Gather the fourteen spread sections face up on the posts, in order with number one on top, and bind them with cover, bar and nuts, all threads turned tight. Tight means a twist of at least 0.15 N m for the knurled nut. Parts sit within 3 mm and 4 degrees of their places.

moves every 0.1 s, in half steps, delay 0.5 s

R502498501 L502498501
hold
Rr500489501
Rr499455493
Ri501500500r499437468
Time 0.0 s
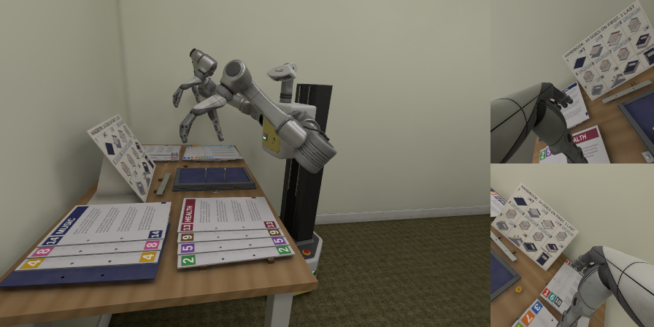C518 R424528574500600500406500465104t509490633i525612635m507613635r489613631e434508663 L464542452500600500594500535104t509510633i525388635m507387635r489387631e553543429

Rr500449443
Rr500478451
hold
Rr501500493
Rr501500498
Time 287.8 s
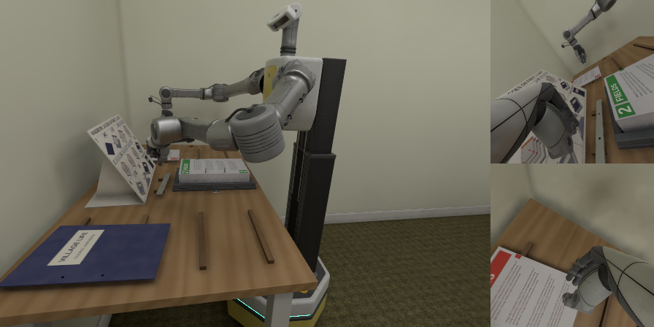C518 R379574609503580440499560580023t515531634i525570635m507570636r489544571e459514649 L419573470483595527552532421000t522453587i519448634m506453580r489457572e505524381

R484516501503496500500 L467504594499508502500
R486518499502496501500 L467506594499508502500
R487518500 L467506594497508500500
R491518498 L469508595497508500500
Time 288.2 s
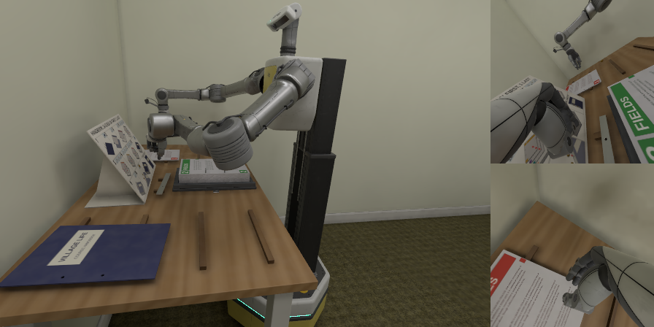C518 R373577610505581442496558581023t515531634i525570635m507570636r489544571e455515645 L410574494486595527546530417000t522453587i519448634m506453580r489457572e488532394

R493518499502498501500 L467510594499508502500
R496516499 L469512592499508502500
R497514498 L469514592499508502500
R498514499 L469518592499508502500
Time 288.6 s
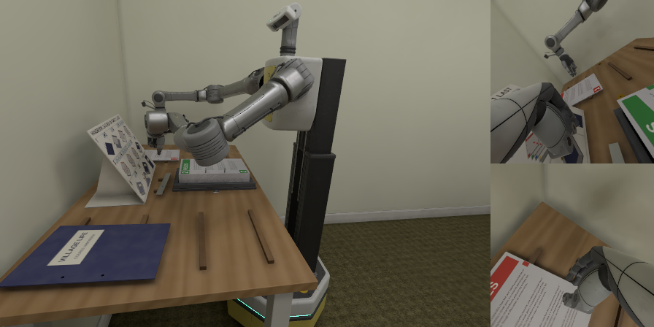C518 R369581610507582444493557582023t515531634i525570635m507570636r489544571e452516641 L403576515488596526540528413000t522453587i519448634m506453580r489457572e473536411

R500512500 L470524591499508502500
R501512498 L472532587499508502500
R501510498 L475538577499506502500
R501508498 L483542555500504500500
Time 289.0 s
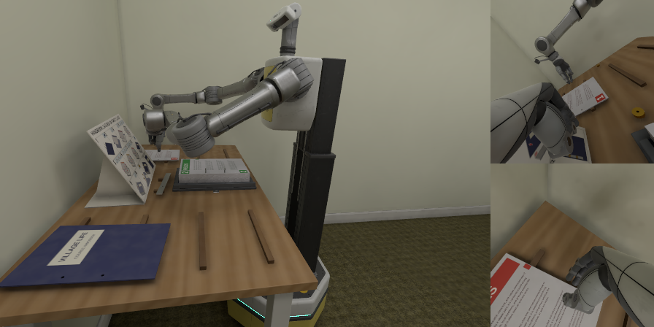C518 R366586610508583444492556582023t515531634i525570635m507570636r489543571e450517638 L395579536491596525534526410000t522453587i519448634m506453580r489457572e461536431

R502504497 L490540533
R502500497 L497524513500500503500
R502498497
L502498497
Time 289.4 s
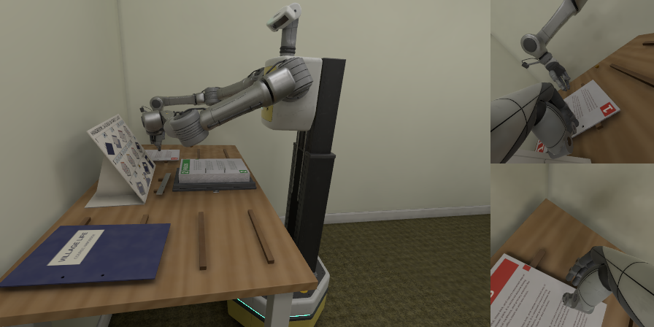C518 R366589611507583444492556582023t515531634i525570635m507570636r489544571e449519637 L389583554493597524529525408000t522453587i519448634m506453580r489457572e454534453

hold
hold
hold
hold
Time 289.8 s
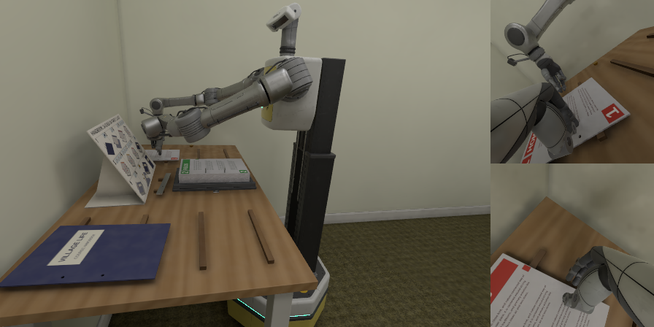C518 R365591611507583444492556582023t515531634i525570635m507570636r489543571e449520636 L386593566494597524526524407000t522453587i519448634m506453580r489457572e453535467

hold
hold
R504496498 L501496498
L501494498
R502496497
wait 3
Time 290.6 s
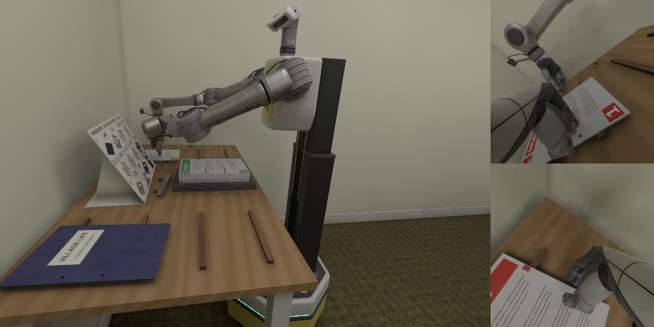C518 R365591610507583444492556582023t515531634i525570635m507570636r489543571e449520636 L385593565493597524526525407000t522453587i519448634m506453580r489457572e453535467

R504512498 L504510498
R504528495 L503524500
R502534494 L503528500
R503530492 L504522498
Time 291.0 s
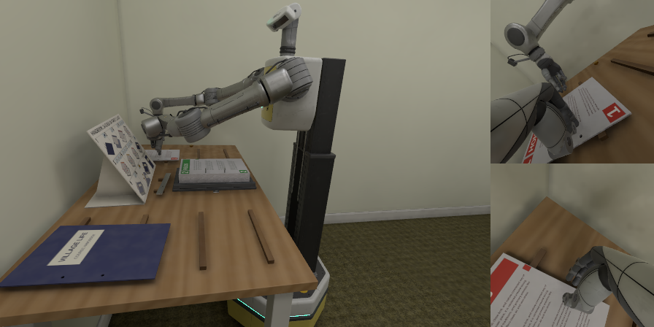C518 R365591610507583444492556582023t515531634i525570635m507570636r489543571e449520636 L385592565493597524526525407000t522453587i519448634m506453580r489457572e453535467

R507516485 L504512498
R509504482
R505498487494500501500
R503496490488500499500m500498499
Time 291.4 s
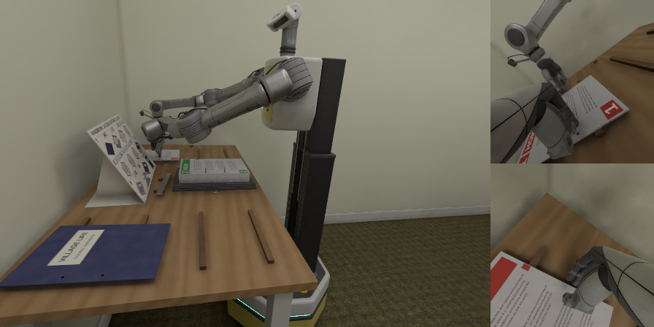C518 R365595610507583444492556582023t515531634i525570635m507570636r489544571e449521635 L385596566493597524526525407000t522453587i519448634m506453580r489457572e454536468

R503494492484500498500i500498500
R503492492481500498500m500496498
R505490491478500498500m500495498
R503490492477500500500i500496499m500494498
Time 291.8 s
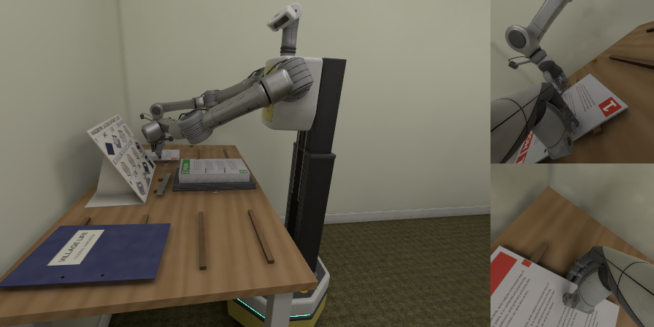C518 R366598608507583444492556582025t515531634i525571636m507572636r489544571e449523633 L385597566493597524526525407000t522453587i519449634m506453580r489457572e454537470

R502488497477500500500i500496499m500495499
R502488497478500498500i500496499m499495499
R503490492481500498500i499496499
R504490488484500501500i499497499m500498499
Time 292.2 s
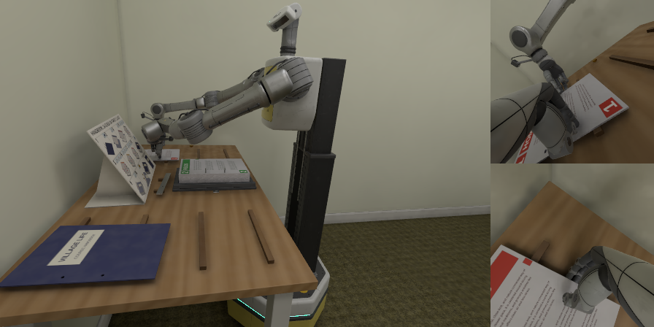C518 R367597607508576435492565575026t515531634i526572636m507573636r489544571e450524634 L385597566493597524526525407000t522453587i519450634m506453580r489457572e454537470

R504488488487500500500t500503501i500499500m500499500
R505484491489500501500m501500500 L505508496i500498501
R505478491492500501500t501504500i500499500m500499500 L505488494
R506474492494500501500t501506500 L507464491i500497501e490482480
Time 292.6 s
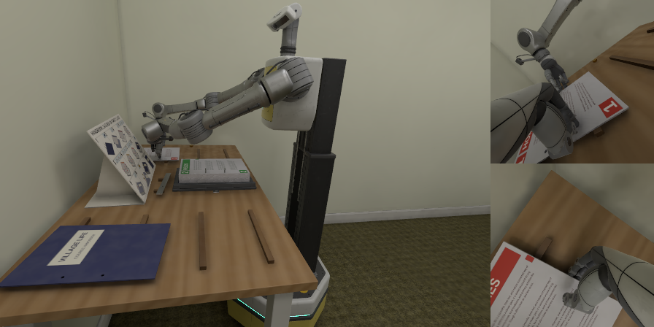C518 R367595605509564424493577564024t515531634i526571636m507570635r489544571e451526634 L385597566493597524526525407000t522453587i519450634m506453580r489457572e454537469

R506470492494500501500 L512436471500496500500
R507468491496500502500t501504500 L522426446502494501500i500499500
R507470491496498502500t501505500 L530438422503492500500
R506472492496498502500 L536452409503490500500
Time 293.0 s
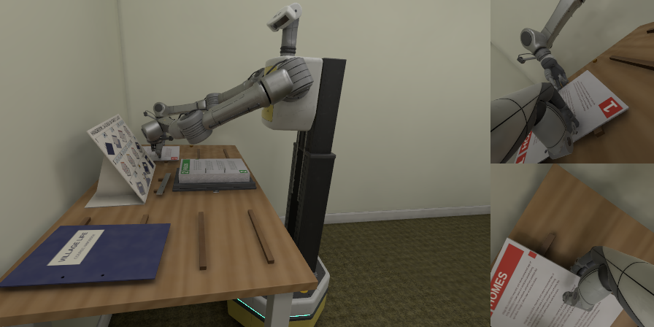C518 R367593603509557418493582556022t516534635i526572636m507571636r489544571e452528634 L385597565493597524526525407000t522453587i519449634m506453580r489457572e454536469

R505472491496500502500t501504500 L538464403503490500500i499498501
R505472491496500502500t501504500 L540474400503490500500i499498501
R506472489496500502500t500504498i499496499m500496499 L540480397504490501500
R506472489494498501500t501516493i498490497m499490496r500500498e501502496 L541484395504488501500
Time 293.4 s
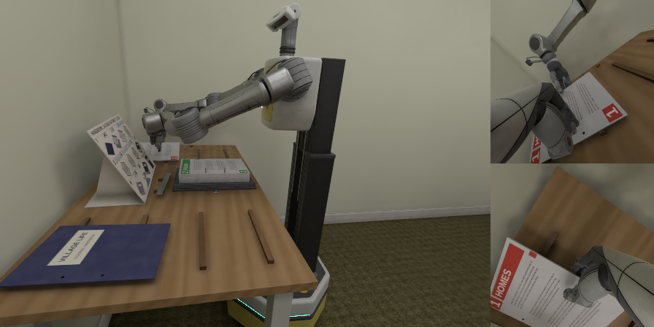C518 R368587602508554416492584553016t517539634i526571636m507571636r489544571e453527637 L388584558492597524529525408000t522453587i519450634m506453580r489457572e453533457

R507472488493498502500t503528485i498483494m499484493r500500497e498506496 L543486396503488500500
R505474487t504532480i498481492m499482491r500500497 L542488398503490500500
R507474488496498502500t503530481r500500497 L543490396503488500500
R505472487494498501500t503530482i497482493r500500497 L544492398503488500500
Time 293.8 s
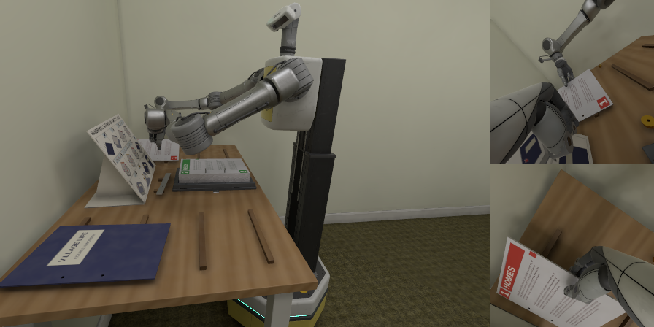C518 R368582600508552415491585551011t517544635i526571636m507571636r489544571e454525639 L394578539489596525535527410000t522453587i519449634m506453580r489457572e460536433

R507472488494500501500t503530482r500500497 L544494398503488500500
R507470488496500502500t503530481r500501497 L546496396503488500500
R509468492496500502500t503531481m499485493r500501497 L546496396503488500500
R514460495t504531481r500501497 L544498398502488501500
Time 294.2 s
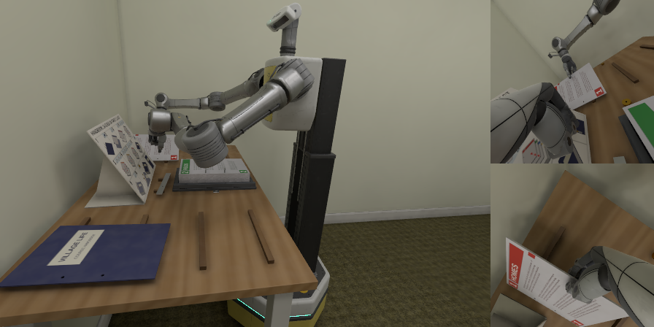C518 R369576597508549413489587548000t519552631i526566634m507566634r490544568e455526640 L404574514485595526544530415000t522453587i519450634m506453580r489457572e473538412

R530448501497506500500t504531481 L546500399503488502500
R548436507496512499500t504531481r500501498 L549500398503488502500
R571438513494516501500t504531481 L550500400502488501500
R591448513494520501500t504531481r499502499 L549502401502488501500
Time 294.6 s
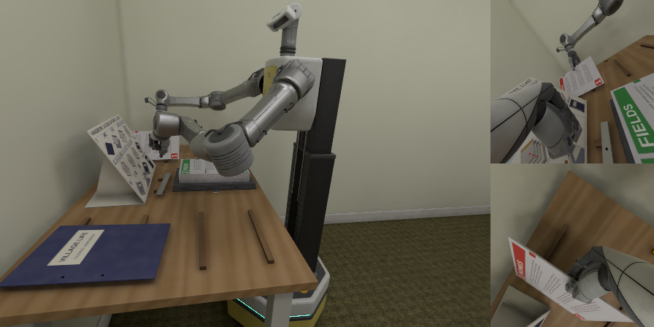C518 R370570595508546412488588545000t519551632i526566634m507565633r489544564e456525642 L413573492482595527552532421000t522453587i519450634m506453580r489457572e491537395

R604464510493524499500t504531481e597498568 L551504403503488500500
R608476505490522500500t504531481 L547504407502488501500
R609486496489520501500t504531481 L539504424502490501500
R610494489487518500500t504531480 L530504442502492501500
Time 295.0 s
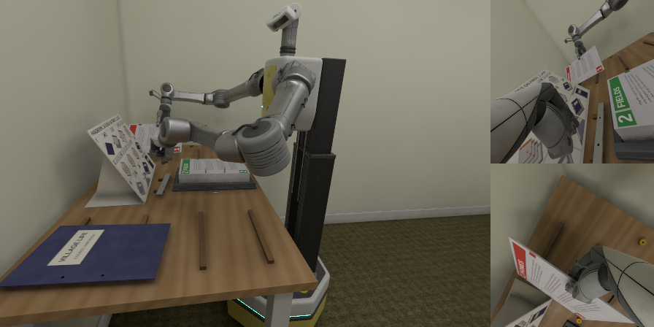C518 R376560595504545411490589545000t519551632i526566634m506565634r489545561e462522649 L421573473478594527557535426000t522453587i519450634m506453580r489457572e511530381

R609502481486514502500t504531480 L517502468
R606508471486508502500t504531481
R601514462483504502500t503531481
R597518454483500502500t503531481
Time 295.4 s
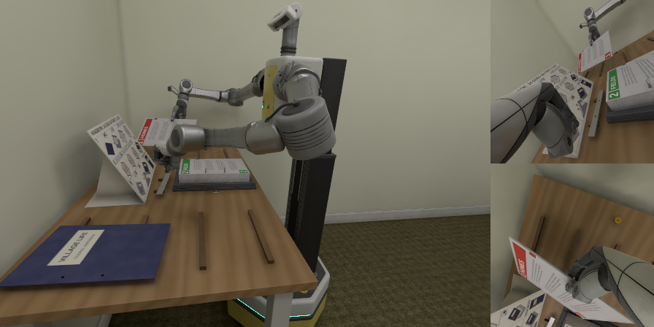C518 R399552597486541410497591542000t519551632i526566634m506565633r489547560e483520664 L432573450474593526564537433000t522453587i519450634m506453580r489457572e530517372

R592520447482496504500t503531481
R585520440482490504500t503531481
R577524433482486504500t503531481
R571526429484482505500t503531481
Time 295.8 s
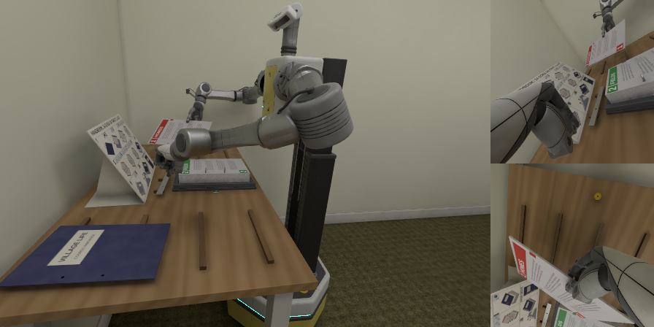C518 R421552591476533409499594534000t519551632i526566634m506565633r488547560e505517673 L435574444473593526566538435000t522453587i519450634m506453580r489457572e536510370

R566528425483478502500t503531481m500486494e517566475
R563528422483476502500t503531481e506568469
R557534420483474502500t503531481e497570465
R547538423484474501500t503531481m498486493e491572460
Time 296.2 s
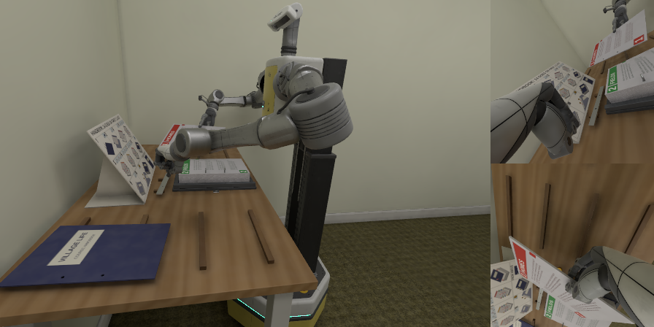C518 R440557579479521405495597522000t519551632i526566634m506565633r488547560e520522674 L435574444473593526566537435000t522453587i519450634m506453580r489457572e535510370

R534542440490480500500t503531481e491562463
R522540462493486499500t504531481
R514524483t504531481
Rt504532481
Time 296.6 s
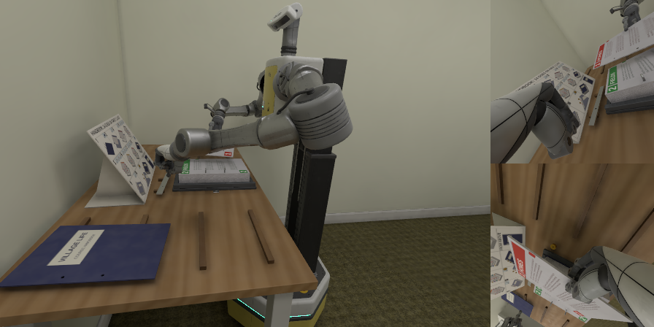C518 R455563562494509401491599509000t519551632i526565634m508565634r488547560e524535669 L435574444473593526566537435000t522453587i519450634m506453580r489457572e535510370

Rt504532481
R500498500t504532481
Rt504532480
Rt504532480
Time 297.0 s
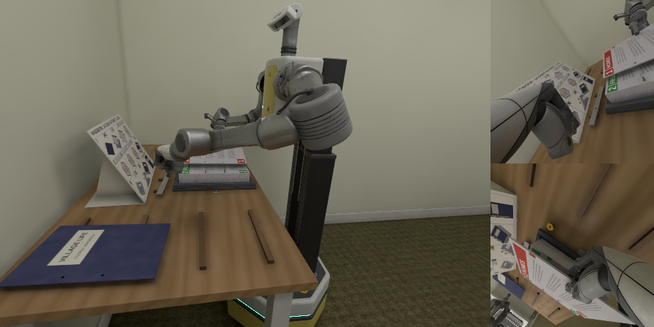C518 R462571550507501400490600501000t519551632i526566634m506565633r488547560e523548661 L435574444473593526566537435000t522453587i519450634m506453580r489457572e535511370

Rt503532480
Rt503532480
Rt503532480i496482493
Rt503532480
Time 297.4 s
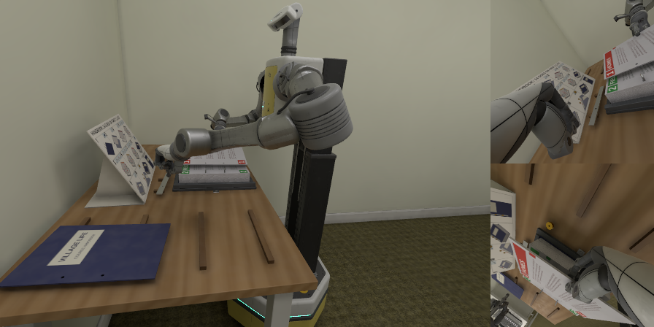C518 R462572550507502400490600501000t519551632i526565634m506565633r488547560e523549661 L435574444473593526566537435000t522453587i519450634m506453580r489457572e535510370

Rt503532480
Rt503532480m500487494
R502500501t503532480 L502498501
R500500503t503532480i499481492 L500498503
Rt503531480
Rt503532480
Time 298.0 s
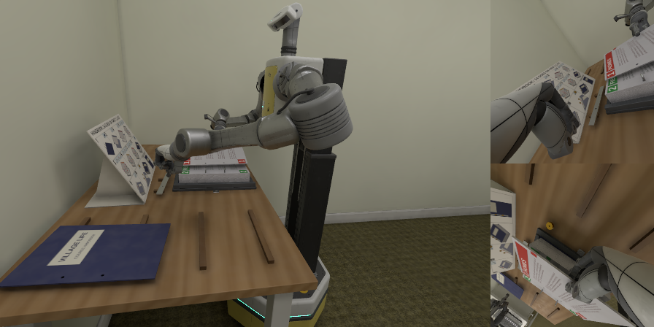C518 R462572550507502400490600501000t519551632i524566634m506565633r488547560e523549661 L435574444473593526566537435000t522453587i519450634m506453580r489457572e535510370

Rt503532480
Rt503532480
Rt503532480
Rt503532480
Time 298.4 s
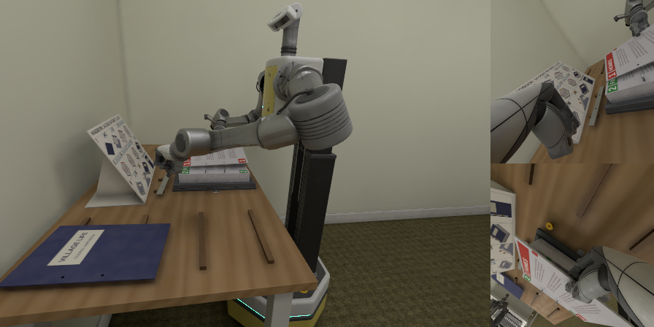C518 R462572550507502400490600501000t519551632i524566634m506565633r488547560e523549661 L435574444473593526566537435000t522453587i519450634m506453580r489457572e535511370

R502498501t503532480
Rt503532480
Rt502532480
Rt502532480
Rt502532480m500487495
